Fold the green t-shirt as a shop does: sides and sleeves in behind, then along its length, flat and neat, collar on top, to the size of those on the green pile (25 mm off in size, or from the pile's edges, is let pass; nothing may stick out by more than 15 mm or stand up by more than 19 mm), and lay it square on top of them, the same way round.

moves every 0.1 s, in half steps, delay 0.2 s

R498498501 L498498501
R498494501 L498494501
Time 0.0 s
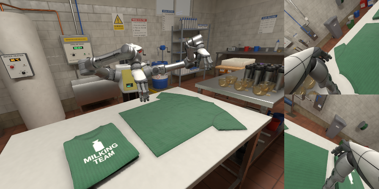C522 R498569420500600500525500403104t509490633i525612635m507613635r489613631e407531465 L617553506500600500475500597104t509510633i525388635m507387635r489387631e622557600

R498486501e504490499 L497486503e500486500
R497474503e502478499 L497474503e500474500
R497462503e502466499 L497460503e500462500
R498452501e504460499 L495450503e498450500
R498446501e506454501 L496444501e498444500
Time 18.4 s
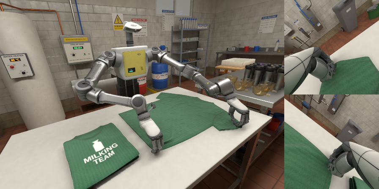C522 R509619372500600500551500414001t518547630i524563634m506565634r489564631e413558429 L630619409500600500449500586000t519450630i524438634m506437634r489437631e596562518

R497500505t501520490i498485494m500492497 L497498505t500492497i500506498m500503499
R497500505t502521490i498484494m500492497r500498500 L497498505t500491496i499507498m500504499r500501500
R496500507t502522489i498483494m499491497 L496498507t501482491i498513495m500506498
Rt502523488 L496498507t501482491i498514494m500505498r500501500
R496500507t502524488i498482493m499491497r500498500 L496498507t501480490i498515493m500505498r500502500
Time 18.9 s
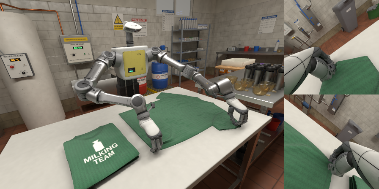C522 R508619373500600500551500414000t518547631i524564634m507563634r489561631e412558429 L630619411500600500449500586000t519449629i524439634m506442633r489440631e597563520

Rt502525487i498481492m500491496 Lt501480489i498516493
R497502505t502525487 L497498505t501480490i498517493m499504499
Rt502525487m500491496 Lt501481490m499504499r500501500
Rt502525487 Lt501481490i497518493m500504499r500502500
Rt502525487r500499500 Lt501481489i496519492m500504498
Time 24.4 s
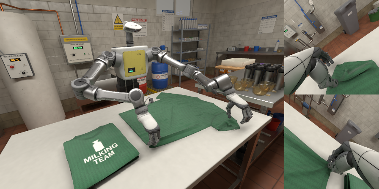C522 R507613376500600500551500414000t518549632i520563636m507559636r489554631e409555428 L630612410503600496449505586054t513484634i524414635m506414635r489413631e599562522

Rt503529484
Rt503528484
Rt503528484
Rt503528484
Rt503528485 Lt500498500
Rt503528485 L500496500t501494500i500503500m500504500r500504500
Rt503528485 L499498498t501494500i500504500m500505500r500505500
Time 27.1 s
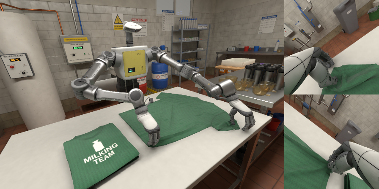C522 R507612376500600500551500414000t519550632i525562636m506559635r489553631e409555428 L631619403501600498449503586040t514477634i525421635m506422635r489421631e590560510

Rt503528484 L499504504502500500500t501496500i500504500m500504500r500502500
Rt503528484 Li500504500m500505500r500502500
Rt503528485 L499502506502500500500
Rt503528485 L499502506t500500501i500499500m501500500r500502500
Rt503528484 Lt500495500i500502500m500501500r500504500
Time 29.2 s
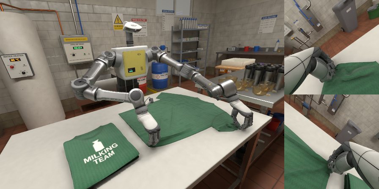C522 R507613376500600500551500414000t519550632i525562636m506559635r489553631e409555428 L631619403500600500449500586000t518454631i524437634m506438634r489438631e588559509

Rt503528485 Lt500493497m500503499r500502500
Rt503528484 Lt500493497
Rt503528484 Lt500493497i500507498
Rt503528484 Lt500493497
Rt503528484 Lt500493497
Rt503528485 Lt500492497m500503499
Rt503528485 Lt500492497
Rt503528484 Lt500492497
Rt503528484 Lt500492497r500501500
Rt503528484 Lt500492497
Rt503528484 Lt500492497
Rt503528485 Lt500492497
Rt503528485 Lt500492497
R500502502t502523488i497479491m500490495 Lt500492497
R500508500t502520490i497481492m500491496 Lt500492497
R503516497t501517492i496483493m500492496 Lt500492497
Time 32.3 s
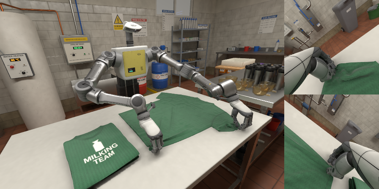C522 R509618372501600499551499414018t515532634i525566635m506566635r489566631e413559429 L631619403500600500449500586000t518453631i525438634m507439634r489442631e588559509

R503500497t499493500i500505500m500505500r500505500 Lt500492497
R503500497 Lt500492497
R503500497t499494500i500504500m500505500r500505500 Lt500492497
R503500497t499492500i500507500m500507500r500507500 Lt500492497
Rt499491500i500507500m500507500r500507500 Lt500492497
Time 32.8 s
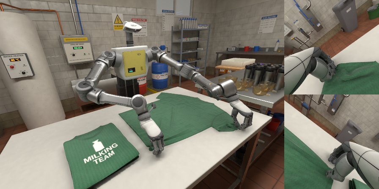C522 R510618370501600499551499414031t514524634i525572635m506572635r489573631e414559429 L631619403500600500449500586000t518453631i525438634m507439634r489442631e588559509

R500498500m500504500 Lt500492497
R498492500 Lt500492497
R500484500t500499500 Lt500492497
R502476499t500503500 Lt500492497
R505474495t501506500 Lt500492497
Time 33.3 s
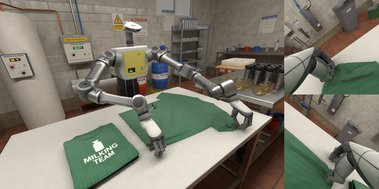C522 R510617370501600499551499414046t513516634i525579635m506579635r489579631e415558428 L631619403500600500449500586000t518454631i525438634m507439634r489442631e588559509

R507476489 Lt500492497
R509482486t501504500e520484492 Lt500492497
R510486484 Lt500492497
R510494484 Lt500492497
R507496489 Lt500492497
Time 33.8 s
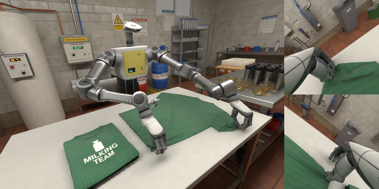C522 R512613366501600499551499414040t514522634i525579635m506579635r489579631e417554427 L631619403500600500449500586000t518454631i525438634m507439634r489442631e588559509

R503498497 Lt500492497
Lt500492497
Lt500492497
Lt500492497
R501498506 Lt500492497
R502500511 Lt500492497
R503502515 Lt500492497
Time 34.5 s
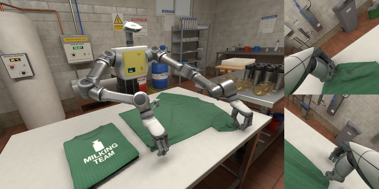C522 R513613365501600499551499414040t514523634i525579635m506579635r489579631e419554427 L631619403500600500449500586000t518454631i525438634m507439634r489442631e588559509

R504506519 Lt500492497
R504508519 Lt500492497
R503512515 Lt500492497
R502516511 Lt500492497
R500520508 Lt500492497
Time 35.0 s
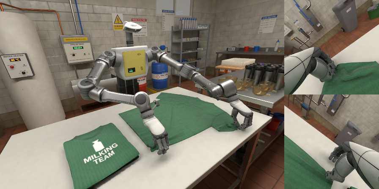C522 R514615369501600499551498414040t514523634i525579635m506579635r489579631e418556427 L631619403500600500449500586000t518453631i525438634m507439634r489442631e588559509

R501520506 Lt500492497
R500514502 Lt500492497
R500506502 Lt500492497
Rt500499500 Lt500492497
Rt500502500i500498500m500498500r500498500 Lt500492497
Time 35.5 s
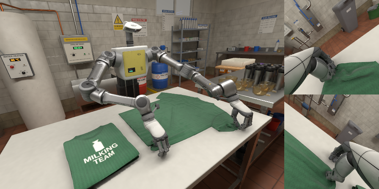C522 R514618369501600499551499414040t514523634i525579635m506579635r489579631e419559428 L631619403500600500449500586000t518453631i525438634m507439634r489442631e588559509

Rt500502500m500499500r500495500 Lt500492497
Rt500507499i499496499m500498499r500494500 Lt500492497
R500504500500500502500t500501501i500498500m500497500r500498500 Lt500492497
Rt500503501i500496501m500496501r500498500 Lt500492497
R498504500502500500500i500497501m500497501 Lt500492497
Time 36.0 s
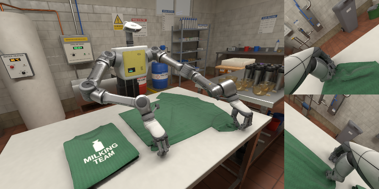C522 R514619370500600499552499414034t515526633i524575635m506576635r489574631e419559428 L631619403500600500449500586000t518453631i525438634m507439634r489442631e588559509

Rt500501500i500499500m500499500r500498500 Lt500492497m499504499
Rt501508499i500496499m500497499r500495500 Lt500492497
Rt500502500i500498500r500499500 Lt500492497
Ri500499500m501500500r500499500 Lt500492497i498507498m500503499
Rt500506499i500497499m500498500r500497500 Lt500492497
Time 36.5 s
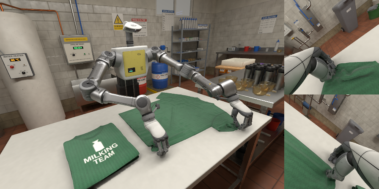C522 R514619369500600501552501414026t515529634i525571635m506571635r489570631e420558428 L631619403500600500449500586000t518453631i525438634m506440634r489442631e588559509

Rt500501500i500499500m500499500r499500500 Lt500491497
Rt500502500i500499500m499500500r500499500 Lt500491497r500501500
Rt500506499i500497500m500499500r500497500 Lt500491497m500503499
R500504502t500501500i500499500m500498500r500499500 Lt500491497i499508497
Rt500502500i500499500m500499500r500498500 Lt500491496
Rt500508498i499496499m500498499r500497500 Lt500491496
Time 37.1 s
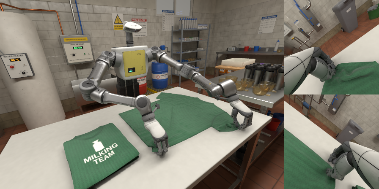C522 R514619369500600501552500414020t516532633i525568635m506570635r489568631e420558428 L631619403500600500449500586000t518453632i524438635m506440635r489442631e588559509

Rt500500501i500499500m500498500r500499500 Lt500491496
Rm500500501r500499500 Lt500490496
Rt500503500i500498500m500499500r500497500 Lt500490497
Rt501511497i499493498m500496499r500496500 Lt500490497
Rt501514495i499491497m500495498 Lt500490496
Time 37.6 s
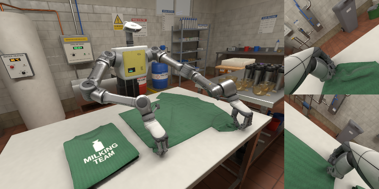C522 R515619369500600500552500414015t516536633i525566635m506568635r489565631e420558428 L631619403500600500449500586000t518454632i524438635m506440635r489443631e588559509

Rt500511497m500495499r500498500 Lt500490496m500504498r500501500
Rt499506498i500496499r500498500 Lt500490496
Rt499506498 Lt500490496
Rt500506498i499495499m500497499r500498500 Lt500490496
Rt500507498i499494499 Lt500490496
Rt500507497m500497499r500498500 Lt500490496
Rt500508497i499494498m500497499 Lt500490496
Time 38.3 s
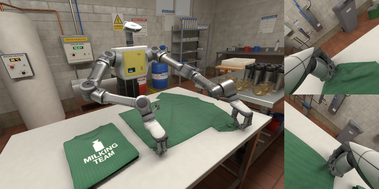C522 R514619369500600500552500414000t518545631i524560634m506562634r489559631e420558428 L631619403500600500449500586000t518453632i524438635m506440635r489443631e588559509

Rt500508497r500498500 Lt500490496
Rt500509498i499493498 Lt500490496
Rt500509498 Lt500490496
Rt500509497m500497499 Lt500490496
Rt500510496i499492497m500496499r500499500 Lt500490496
Rt500510496 Lt500490496
Rt500510496i499491497r500499500 Lt500490496
Rt500510496 Lt500490496
Rt500510496 Lt500490496
Rt500510496r500499500 L499498504t500490496
R498498501t500510496m500496499 L499494504t500490496
R497494503t500510496 L499484506t500490496
R497490503498500500500t500511496 L500474508498500500500t500490496
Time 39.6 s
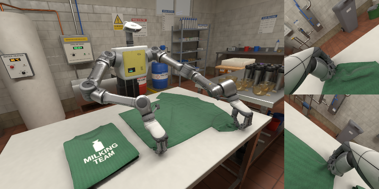C522 R514619369500600500552500414000t518545632i524559635m507560634r489556631e420558428 L631619403500600500449500586000t518453632i524438635m506440635r489443631e588559509

R500484502t500511496 L500464510496500499500t500490496
R500478502496500499500t500511496 L499456512496500499500t500490496
R500476502t501511496i499491497 L497450512496500499500t500490496
R497476503497500497500t501511496 L499446514496500499500t500490496
R497476503497500497500t501511496 L496446516496500499500t500490496e525484518
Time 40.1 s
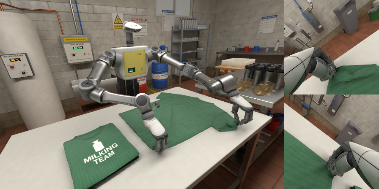C522 R514615369501600498552498414000t518545632i524559635m507560634r489556631e418557428 L631610405502600498449503586000t518453632i524438635m506440635r489443631e594558514

R497476505497500497500t501511496r500499500 L495446521497500497500t500490496
R496474507497500497500t501512496m499496499 L490446526t500490496
R494474509496500499500t501512496 L489448530496500499500t500490496
R493474511496500499500t501512496 L486450532496500499500t500490496
R493476513497500497500t501512495i499490496m500496498r500499500 L484454533496500499500t500490496
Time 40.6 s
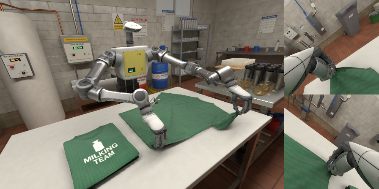C522 R513609370503600495551494414000t518545633i525559635m506559635r489555631e415556427 L630596410504600494449507585000t518453632i524438635m506440635r489443631e603556523

R491480514495500497500t501512495e488494499 L484458535497500497500t500490496
R489482514495500497500t501512495 L483460539497502497500t500490496
R490482516495500497500t501512495m500496498 L480464541497502497500t500490496
R490482518495500497500t501512495 L478464542494500499500t500490496
R490486518495500497500t501512495 L478468542494500499500t500490496
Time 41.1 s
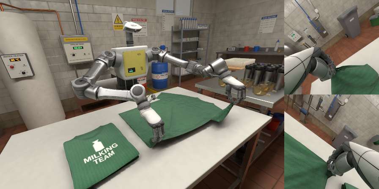C522 R511604373506599490551489415000t518545633i526559635m506559635r489554631e410554428 L626585419507599490449512585000t518453632i524438635m506440635r489443631e609556534

R490488518495500497500t501512495 L478474542496500499500t500490496
R490488516495500497500t501512495 L481478537497500497500t500490496e514498528
R491492514t501512495 L483484531t500490496
R491494510498500500500t501512495 L488490524498500500500t500490496
R496496507t501512496 L492492515t500490496
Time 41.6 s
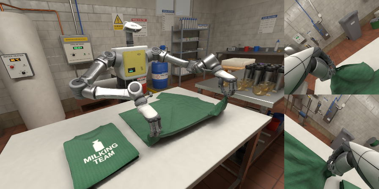C522 R509601377508599486551484415000t518545632i526559635m506559635r489554631e405555429 L620579428509599486449517585000t518453632i524438635m506440635r489443631e613557543

Rt501512496 L496496509t500490496
R499498504t501512495 Lt500490496
Rt501512495 Lt500490496
Rt501512495 Lt500490496
Rt501512495 Lt500490496
Rt501512495 Lt500490496
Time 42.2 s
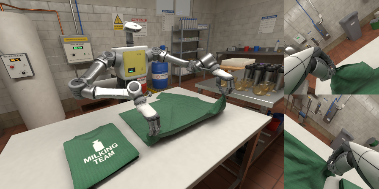C522 R509601378508599486551483416000t518545633i526559635m506559635r489554631e404555429 L620578430509599485449517585000t518453632i524438635m506440635r489443631e614557545

Rt501512495 Lt500490496
Rt501512495 L498498500t500490496
Rt501512495 Lt500490496
Rt501512495 Lt500490496
Rt501512496 Lt500490496
Rt501512496 Lt500490496
Rt501512495 Lt500490496
R498496501499500498500t501512495 L497496503t500490496
R497496503t501512495 L496494507t500490496
R495496505t501512496 L495490513t500490496
R494496507t501512496 L494488517498500500500t500490496
